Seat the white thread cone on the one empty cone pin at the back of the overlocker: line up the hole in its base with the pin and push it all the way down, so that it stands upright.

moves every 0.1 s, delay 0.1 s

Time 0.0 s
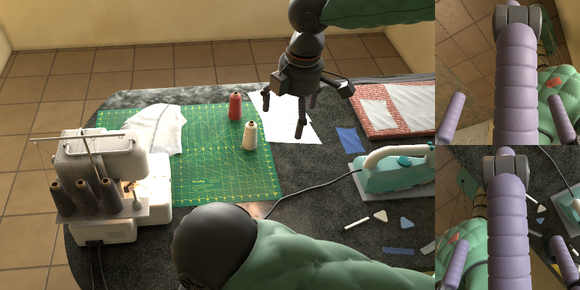C546 R541644401500600500491500600102e623567375 L502637288500600500490500600102e582578252

R501498499 L502498499
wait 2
Re497495503 L501499499
hold
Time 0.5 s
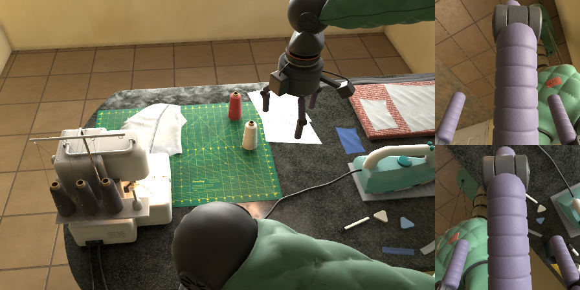C546 R541644401500600500491500600102e623567375 L502637288500600500490500600102e582578252

hold
hold
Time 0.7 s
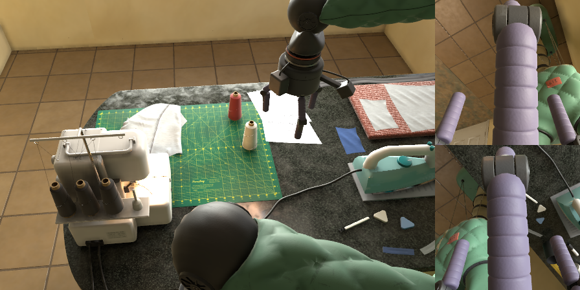C546 R541644402500600500491500600102e623566375 L502637288500600500490500600102e582578253

Re498497502
hold
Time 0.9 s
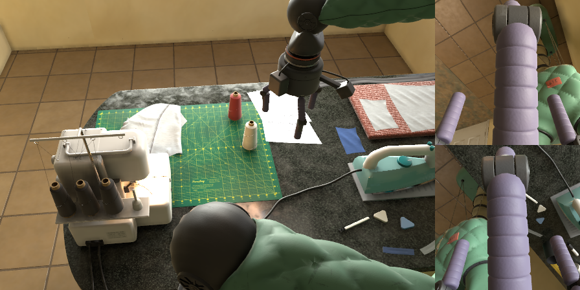C546 R540644402500600500491500600102e623566375 L502637288500600500490500600102e582578253

R502501500500503502500
R501504503500506503500
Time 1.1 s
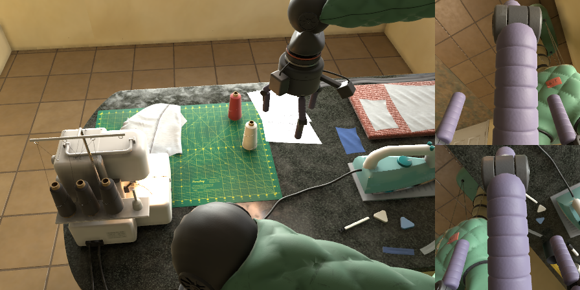C546 R541644401500600500491500600102e623565376 L502637288500600500490500600102e582578253

R502506506499510505500
R501508508499513507500
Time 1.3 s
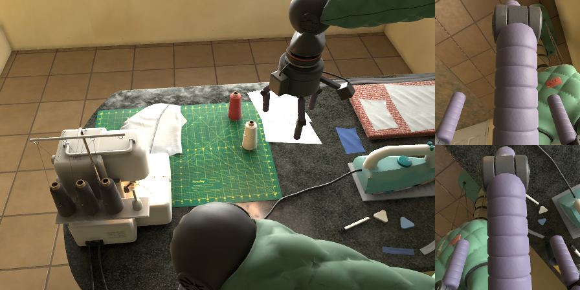C546 R541645402499600500494500600102e623565375 L502637288500600500490500600102e582578253

R501512511498518509500
R501515513498522510500
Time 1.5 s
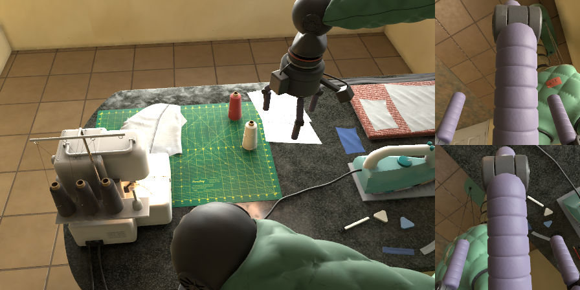C546 R541646403496600499499501600102e624565375 L502637288500600500490500600102e582578253

R502518515497525511500
R502519516497527512500
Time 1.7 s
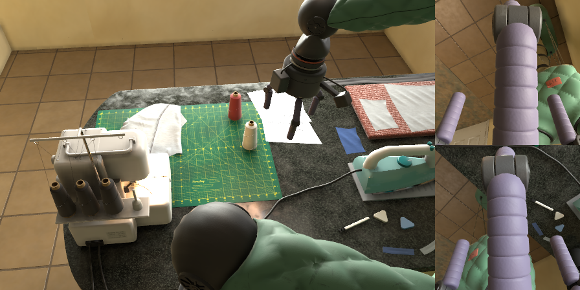C546 R540649406489599499513503599102e626565375 L502637288500600500490500600102e582578253

R503519517497528513500
R503520517497528512500
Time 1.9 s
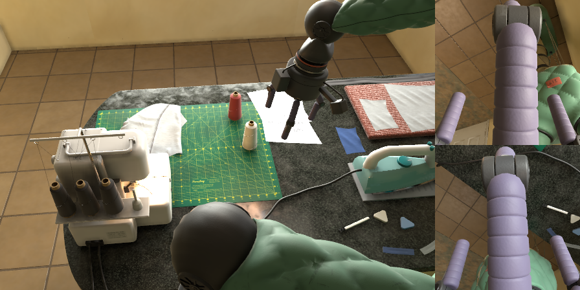C546 R540653409482598499529506596102e627564375 L502637288500600500490500600102e582578253

R504520517497528512500
R504520517497528512500
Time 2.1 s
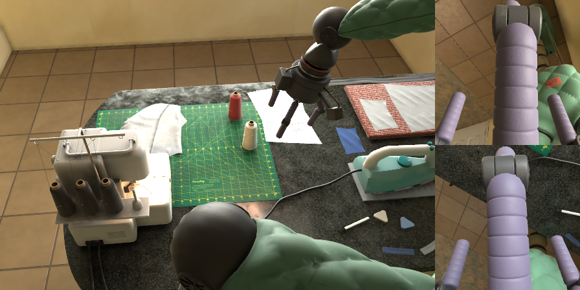C546 R541657412475597501544511589102e628564374 L502637288500600500490500600102e582578253

R504520517496528512500
R505520517496528512500
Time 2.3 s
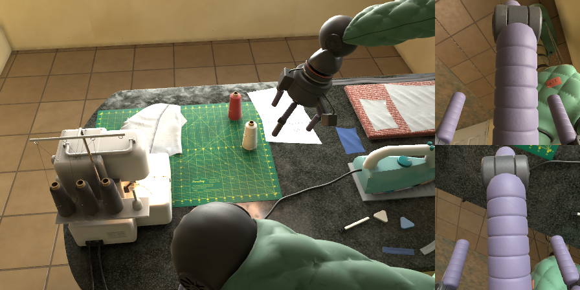C546 R541661415468595504558517580102e629564374 L502637288500600500490500600102e582578253

R505520517496528511500
R505521518497529511500
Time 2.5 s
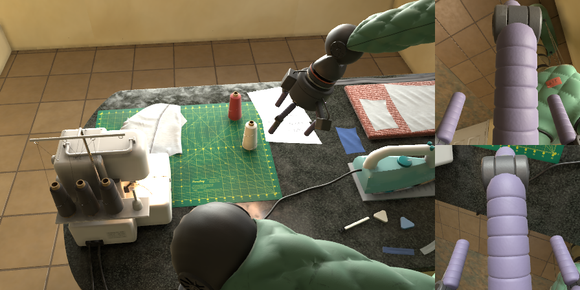C546 R541665418462592507569523568102e629565374 L502637288500600500490500600102e582578253

R505522519497528512500e492502508
R506524520498528512500
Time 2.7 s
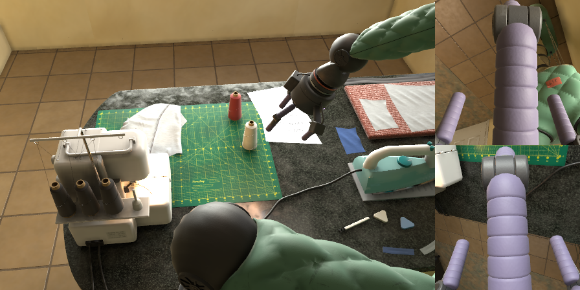C546 R542669422458590511578530555102e629565374 L502637288500600500490500600102e582578253

R506526522499528513500
R505527524500528513500
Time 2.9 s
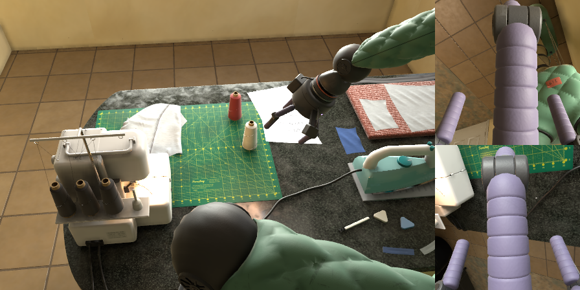C546 R543673425454587517584537540102e627565376 L502637288500600500490500600102e582578253

R506525522500524512500
R505519518501519510500
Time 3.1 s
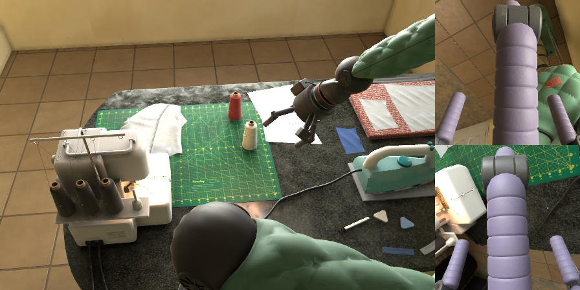C546 R543678430451583525587543525102e625566378 L502637288500600500490500600102e582578253

R505516515500515509500
R504515514500513509500e490513510
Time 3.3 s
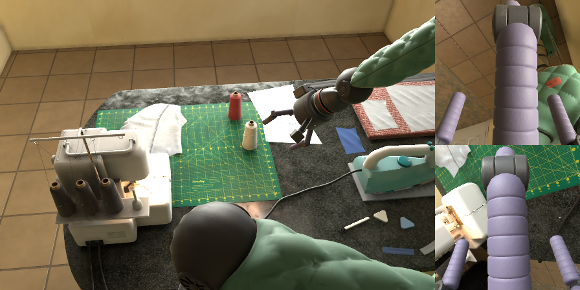C546 R543681432450581530587548516102e623568380 L502637288500600500490500600102e582578252

R503520519501516511500
R503526526501520515500
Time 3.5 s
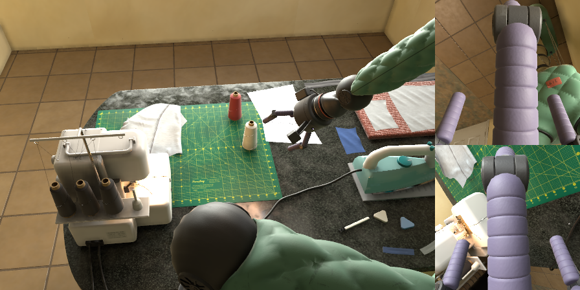C546 R544685436448578536584553506102e621570382 L502637288500600500490500600102e582578252

R502531531502522519500
R499533535502521522500
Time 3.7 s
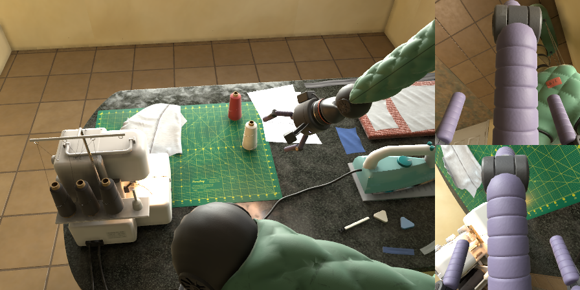C546 R544690440447573542580560497102e618573385 L502637288500600500490500600102e582578252

R496532535503519524500
R494530534503517526500
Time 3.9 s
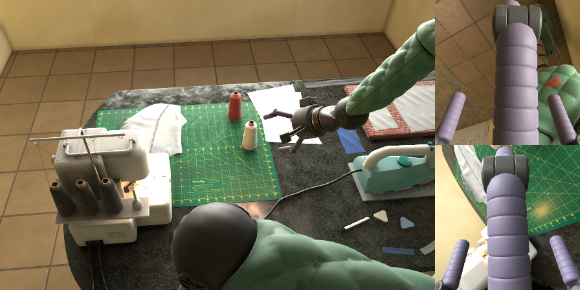C546 R544696446444566550571570488102e614579391 L502637288500600500490500600102e582578252

R493526531502514526500
R492523528502512525500
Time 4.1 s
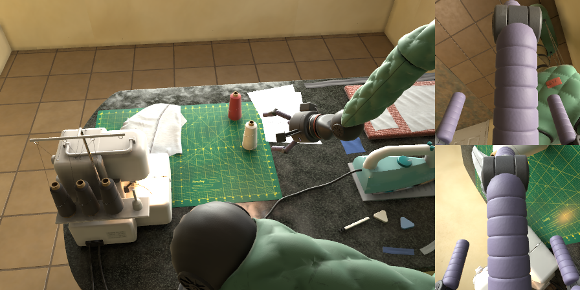C546 R542701452440557557558579482102e609587397 L502637288500600500490500600102e582578252

R492517524502509522500
R494513518502507518500
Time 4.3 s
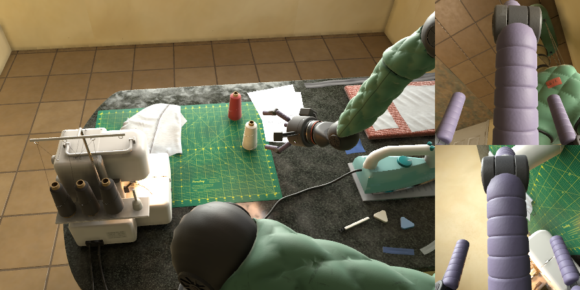C546 R541706458437547562543587478102e605595403 L502637288500600500490500600102e582578252

R495508513502504514500
R496506509502503511500
